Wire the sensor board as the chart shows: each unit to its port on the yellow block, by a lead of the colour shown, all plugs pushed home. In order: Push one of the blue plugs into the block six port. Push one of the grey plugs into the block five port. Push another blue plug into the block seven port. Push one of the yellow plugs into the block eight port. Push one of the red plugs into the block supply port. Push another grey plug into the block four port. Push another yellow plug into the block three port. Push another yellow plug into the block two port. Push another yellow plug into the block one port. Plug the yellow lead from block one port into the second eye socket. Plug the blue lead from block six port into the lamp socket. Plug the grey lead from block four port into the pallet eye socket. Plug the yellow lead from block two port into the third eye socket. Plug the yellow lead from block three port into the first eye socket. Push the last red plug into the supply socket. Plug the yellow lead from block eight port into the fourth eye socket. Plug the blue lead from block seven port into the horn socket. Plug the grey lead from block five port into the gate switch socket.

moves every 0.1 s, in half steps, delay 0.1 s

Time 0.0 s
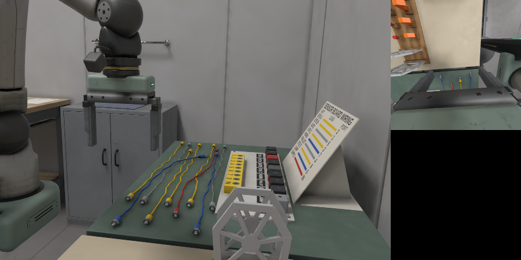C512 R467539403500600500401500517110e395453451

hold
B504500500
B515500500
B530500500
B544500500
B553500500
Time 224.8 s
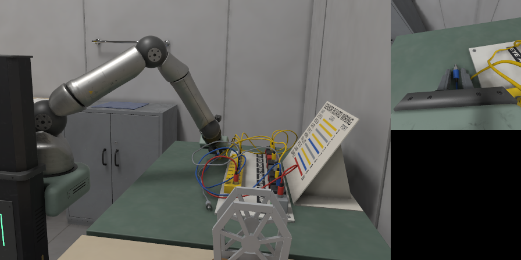C512 R526597605520560577597500475024e465495526

hold
hold
R500500500500500500476
hold
hold
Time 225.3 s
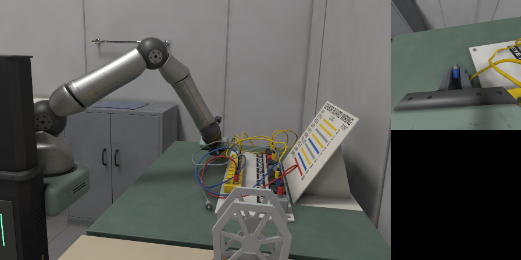C512 R526598606520560577597500475014e465495526

hold
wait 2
R498488500498498500500
R496476499496496501500
R489462494492492502500
R479452488488486503500
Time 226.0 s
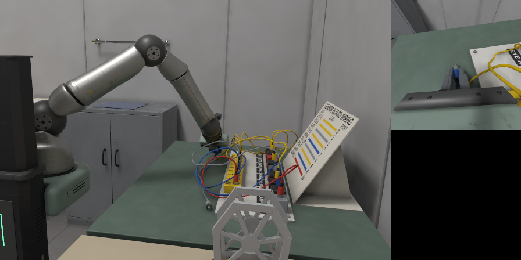C512 R525593605517563576598500478014e462491527

R462442484484480502500
R451440480480476502500
R443440476476474503500
R441442472474472502500
R438444471473472500500
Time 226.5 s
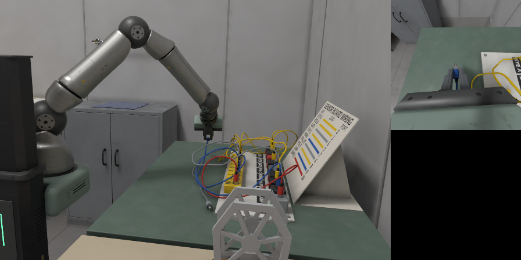C512 R510575598499578562600499503014e447476532

R440446468475472499500
R442452460475472499500
R448458450475472497500
R454464441474470495500
R458470431476470493500
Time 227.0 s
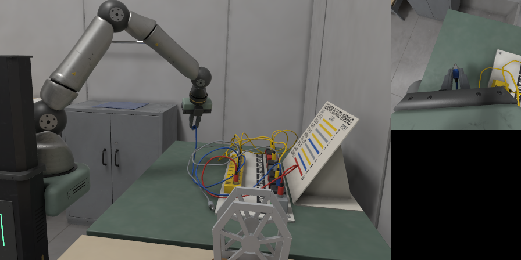C512 R497564587489590543596499527014e432465531

R463476424476472493500
R466478421476472493500
R477478423477470491500
R491476424477470489500
R513476429479472486500
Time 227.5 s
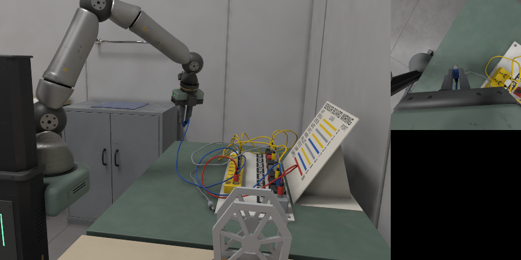C512 R490556564490598518584499554014e421459526

R530476434479472486500
R545474437479472486500
R556474440480472484500
R564476447482472484500
R568476456484472481500
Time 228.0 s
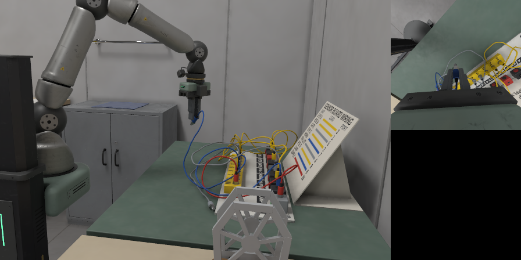C512 R503550549501600500569499573014e421459525

R575476469484472481500
R581476476485472479500
R584478479487474478500
R582480480487474478500e526512498
R584490483489472478500
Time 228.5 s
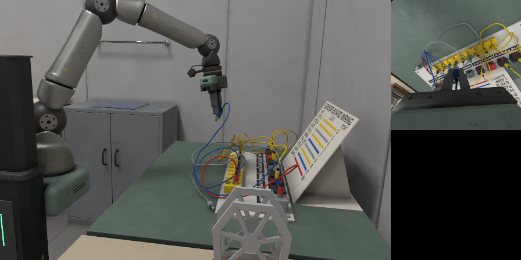C512 R527543541524596489545499589014e428462526

R583500486491472477500
R582514490492472475500
R582524490492472475500
R582532490494472475500
R582536492496472474500
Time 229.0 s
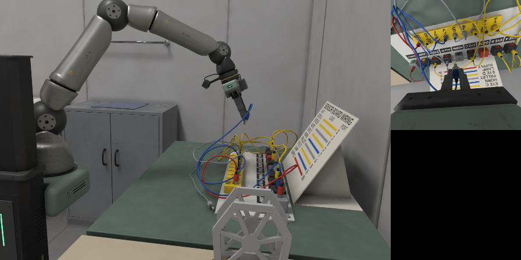C512 R548548538545589491522499598014e437467526

R578542493497474476500
R570548493497478478500
R558558495500482484500
R546568496501488487500
R534576497501494494500
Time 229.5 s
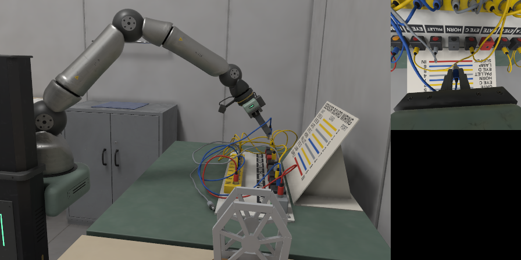C512 R566562536561579499503499600014e450476524

R522578499
R516566498
R510550500
R504530501
R500516502
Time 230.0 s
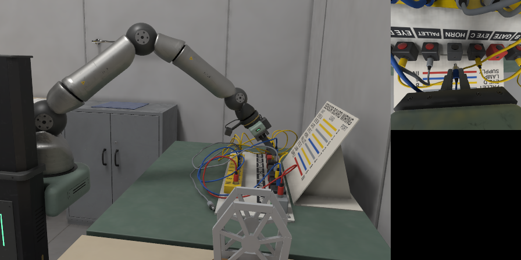C512 R571578536561579500502499600014e458485526

hold
hold
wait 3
R500508498500500498500
R502518498
R502520498500500498500
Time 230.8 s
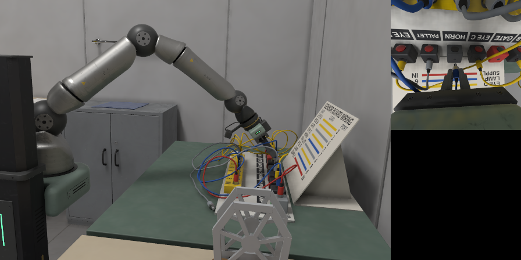C512 R570581536562579500502499600014e458486526

R500518498
R498524498
R498530500500500502500
R496532499499500506500
R493532497
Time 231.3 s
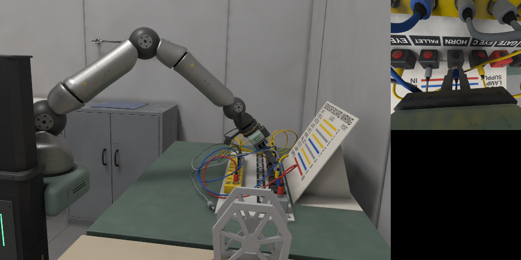C512 R570584536563578500502499600014e460488527

R493530497
R493522497
R498510498501500504500
R502496500500500502500
R504494499
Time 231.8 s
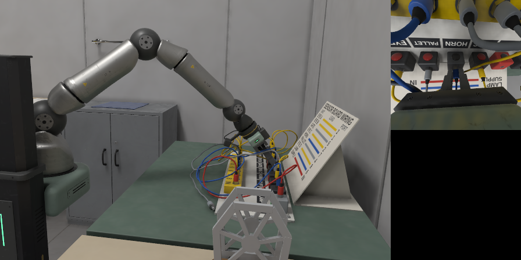C512 R570585536562578500501499600014e460488527

hold
hold
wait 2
R502498500
R500500498500500498510
R500502498
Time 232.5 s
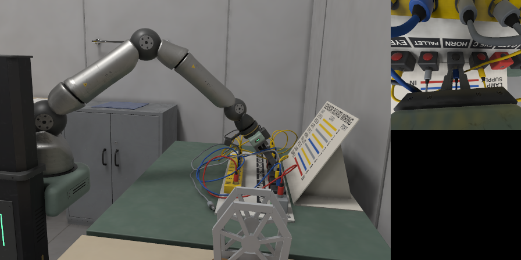C512 R570585536562579500501499600015e460488527

R500502500500500500500
hold
hold
hold
R492490500501498504500
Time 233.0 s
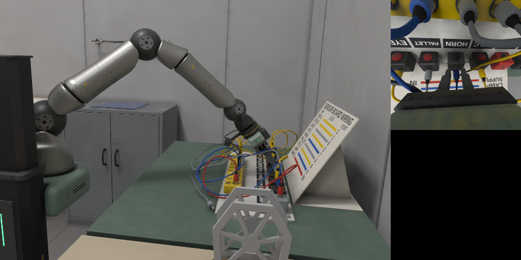C512 R570585536562579500501499600024e460488527

R484478500500498508500
R477458497499496515500
R470444496500490518500
R469426489500482520500
R470416486498476521500
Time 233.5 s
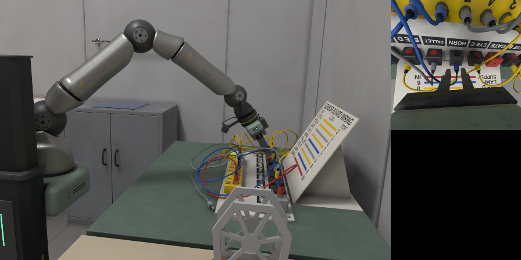C512 R563570534549587505491499600024e455480517

R476410485498472519500
R480408482498468519500e486484446
R481408480496466517500e492492455
R483408479495466515500
R479414480493468516500
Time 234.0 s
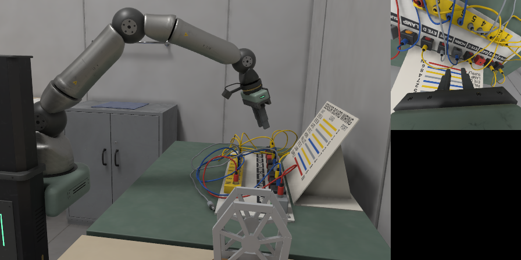C512 R558547530533593513465499594024e451476505

R476422475494468518500
R468438468492468518500
R460456460491468516500
R452474449489468517500
R444488441487470517500
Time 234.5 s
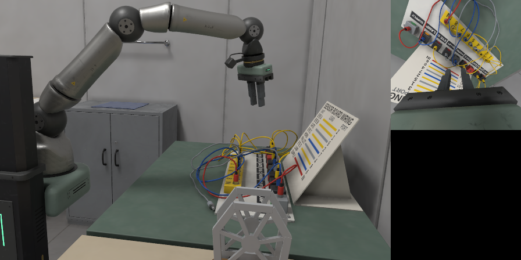C512 R546532518512599512436499577024e450475500

R439496440485470516500
R438498440485470514500
R437500438485470514500
R439504440485470514500
R445512447483470514500
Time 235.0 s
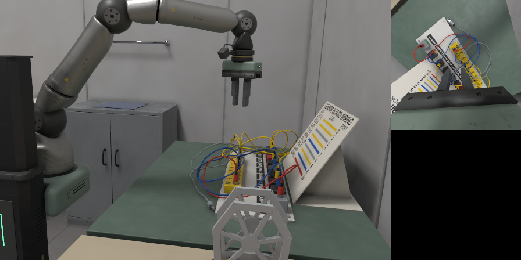C512 R529532501498600498417499555024e441469497

R455524455482470512500
R464544469482470510500e487490495
R473560479479470509500e496496499
R480574486479470507500
R486582493481470506500
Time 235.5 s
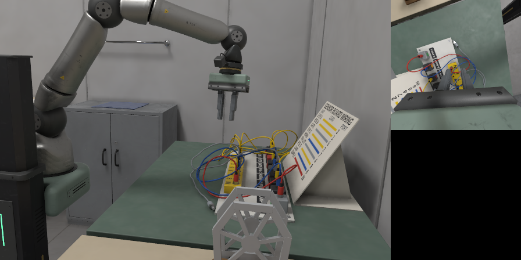C512 R521548494493597479404499529024e438466496

R486582491480470504500
R485582487480470504500
R482578482480470502500
R481578478480470500500
R479576472479470498500e509506504
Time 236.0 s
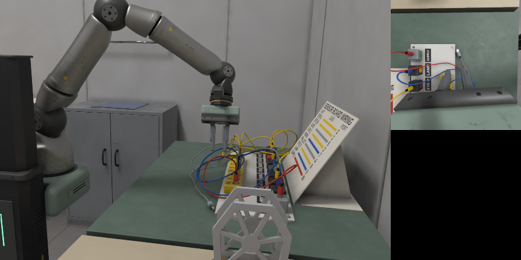C512 R516570489499591459400500500024e441468499

R479572468479470498500
R479564470481474498500
R483554477485478497500
R486540485489484498500
R492524490494490499500
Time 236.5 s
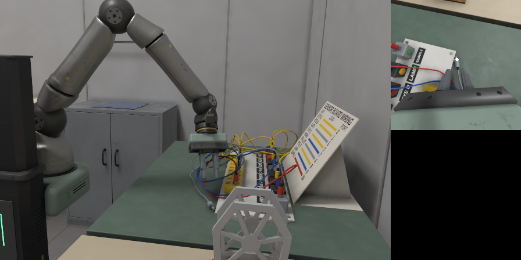C512 R512585483510585448402500480024e444470502

R497512495
hold
hold
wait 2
R501504496493500497500
R502510489485500497500
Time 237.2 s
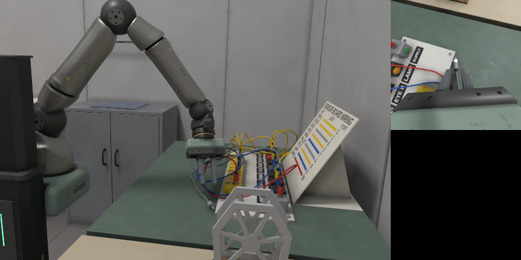C512 R511586482511584447402500479024e445471503

R503516485479500497500
R504518481474500494500
R503522479472498492500
R504522481474498494500
R505522485483500496500e529528512
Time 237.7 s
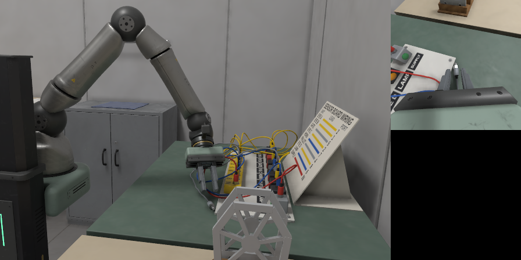C512 R512591477516569430402500478024e453477510

R504522489491500498500
R500520492496500499500
R499516496
hold
R500502498
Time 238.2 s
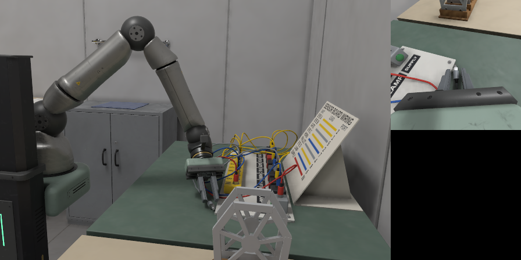C512 R513596474517564425402500478024e457481511

R493500497
R487500497
R491506498
R498510500
R500508500
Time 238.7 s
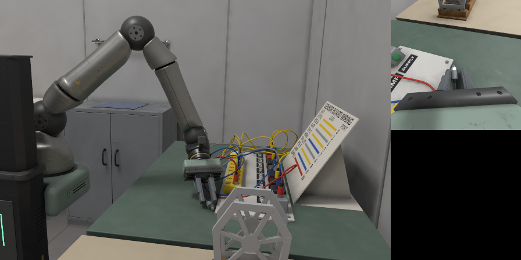C512 R511597474517564425402500478024e457481511

R500502500
hold
hold
hold
R500500500500500500476
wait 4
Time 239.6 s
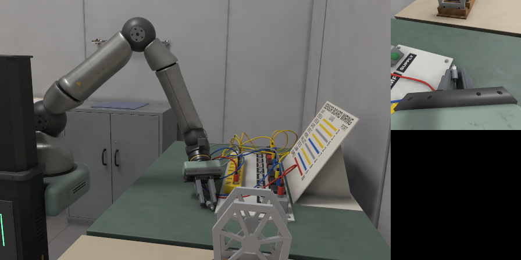C512 R511598474517564425402500478015e457482511

hold
hold
hold
R498490500502502500500
R495476503504504501500
R486460511507508503500
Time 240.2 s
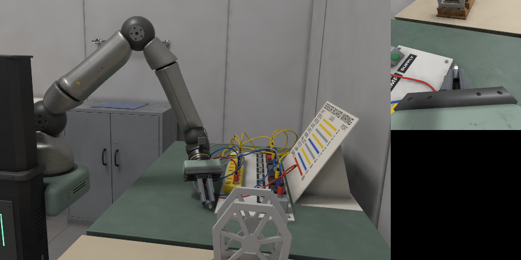C512 R510594475515566426402500480014e455480511

R476448522511512502500
R461438535517518502500
R448432544523524503500
R442432552525526503500
R437436557527528502500
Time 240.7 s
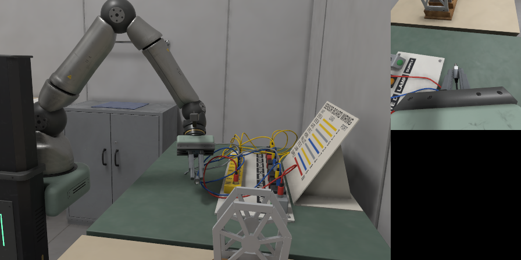C512 R499578484502577437400501497014e439466508

R439440565527528500500
R446444569526528498500
R456454579526528498500
R469462589526528496500e459484499
R481470598527528494500
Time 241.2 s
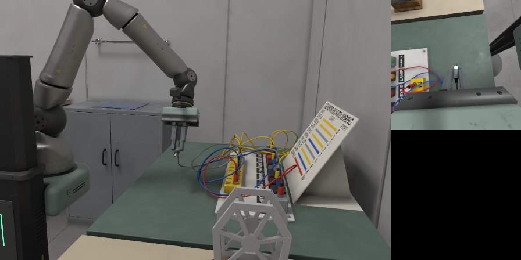C512 R485563508491592461403501526014e422457508

R488478603527528494500
R493482608525526492500
R498480609525526490500
R507480605526528488500
R522480598526528486500
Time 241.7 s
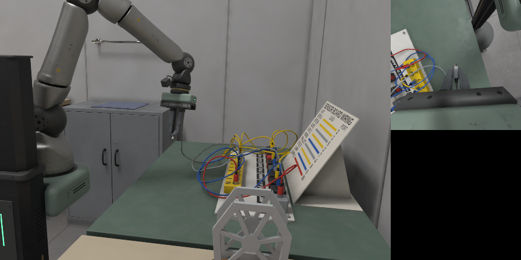C512 R485558537493599486413501550014e417456511

R539478592524528487500
R556476584521528485500
R568476577521526483500
R576476573520526481500e534514505
R582476564520526481500
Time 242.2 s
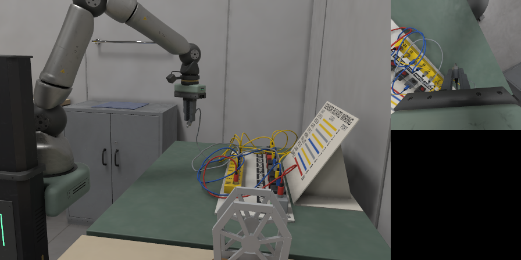C512 R502551559507600506429501570014e424458514

R589476552520528479500
R595474540518528478500
R601474529516526478500
R605478520516526478500
R606482515515526476500
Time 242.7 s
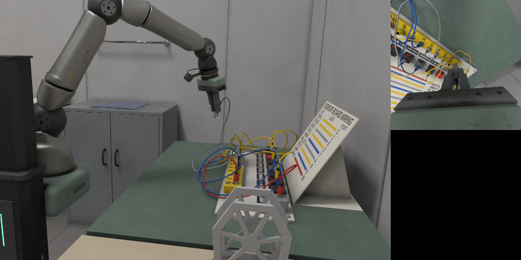C512 R529544568529594517449500586014e434464517

R605494511513528475500
R606510507510528473500
R605526503508526474500
R602538500508526474500
R598546499506526474500
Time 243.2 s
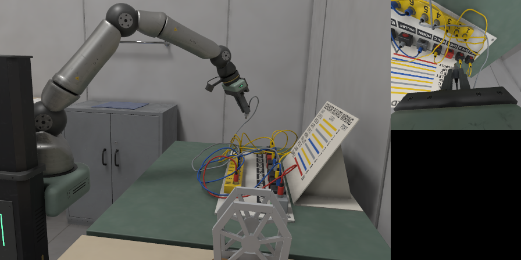C512 R555549570552584516471501596014e445473525

R590552498505524476500
R575562498504518481500
R559572497501512485500
R543580499500506492500
R529580500499502496500
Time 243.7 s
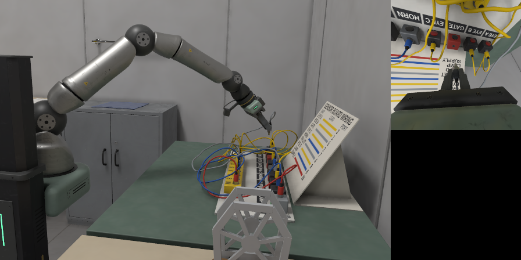C512 R574568570565575509485501599014e456487536

R518570496
R510552498500500498500
R506532499
R502516500
R500506500
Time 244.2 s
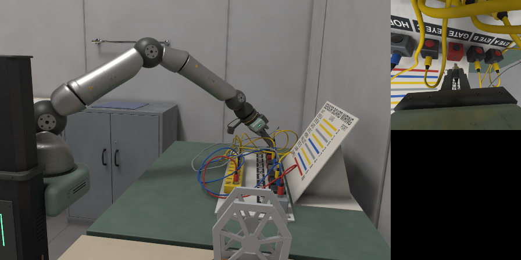C512 R576579569566574509485501599014e461494539

hold
hold
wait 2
R500510500502500500500
R500518498
R500520498
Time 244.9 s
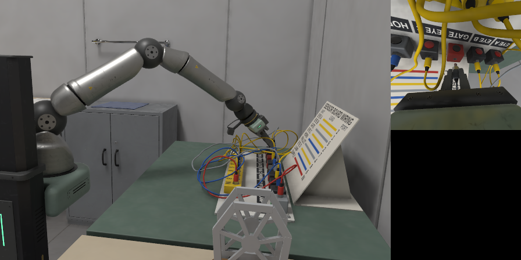C512 R576580569566574510485500599014e461495539

R500518500
R498524500
R498530498500500502500
R494534499499500504500
R491536498497500507500
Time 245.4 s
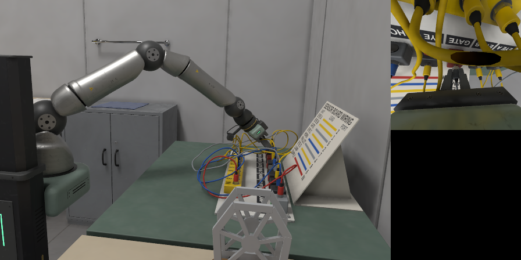C512 R576585569567573510485500599014e462497540

R491536498
R493526497
R498512498499500504500
R502498500500500502500
R504494501
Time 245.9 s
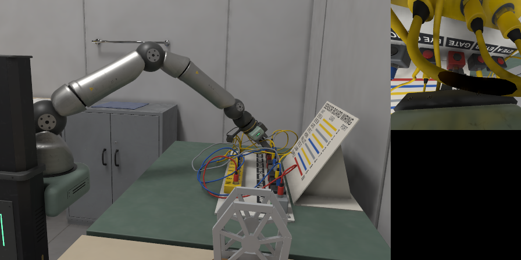C512 R576586569567574510485500599014e462497540

hold
hold
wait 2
R500498500
R500502500500500500510
hold
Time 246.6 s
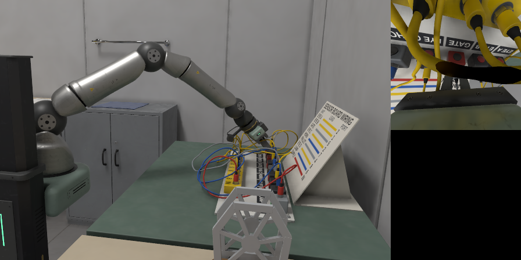C512 R576586569566574510485500599019e462497540

hold
hold
hold
R491492498499500504500e501490485
R483482498498500509500
R476462495499502513500
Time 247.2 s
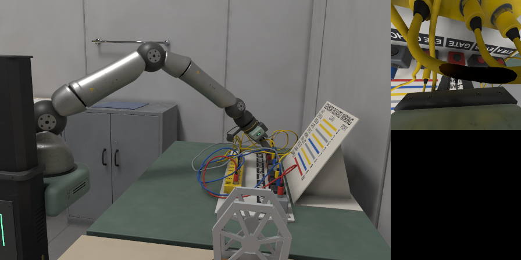C512 R574584569564577509486500599024e462495537

R469446501499502515500
R465426500499502513500
R465414500498502509500
R470406503499504504500
R475402506500506502500
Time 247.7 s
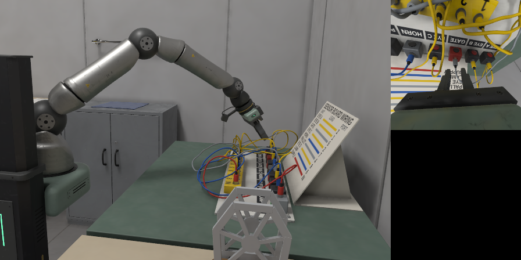C512 R566563569557582507488500599024e454483533

R477402505500506502500
R476404503500504500540
R468416503500504498540
R458430505500504498525
R442454507501506494500
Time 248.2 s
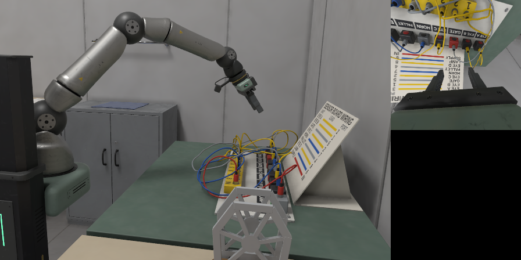C512 R557539570557582505492500600070e442472532

R429478503500506490500
R415498507501504487500
R409512506501504485500e418458498
R405518505501506485500
R403518505499506486500
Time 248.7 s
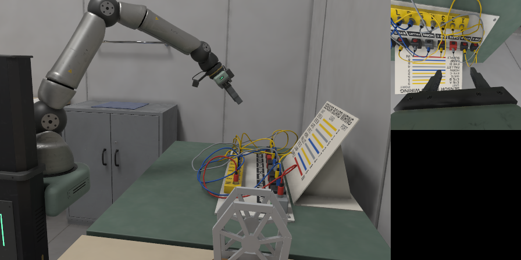C512 R536538571566575503497500600070e420460532

R403518505499504486500
R405518505501504485500
R417516504501506485500
R429514505499506488500
R449510503500504492500
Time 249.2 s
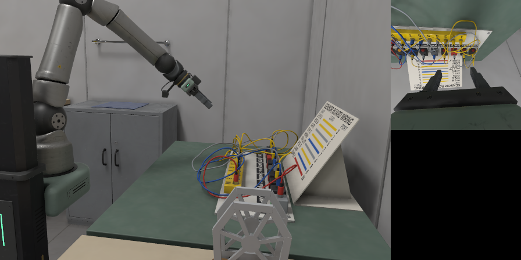C512 R511542573576565500501500600070e402455531

R469506501499502496500
R485504499
R496502501500500500500
R500500500
hold
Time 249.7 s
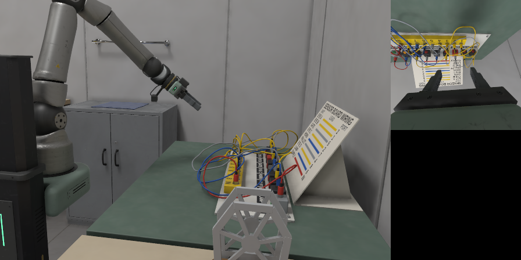C512 R505543573578562499502500600070e400454530

hold
hold
hold
hold
hold
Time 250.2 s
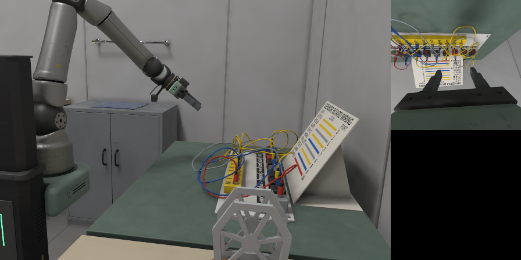C512 R505543573578562499502500600070e400454530

hold
hold
hold
hold
hold
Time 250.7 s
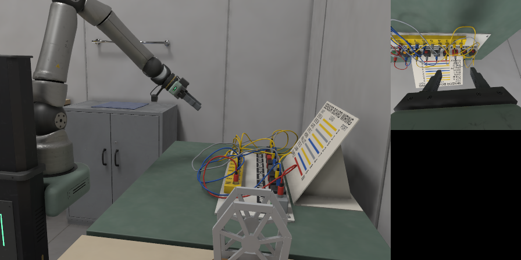C512 R505543573578562499502500600070e400454530

done
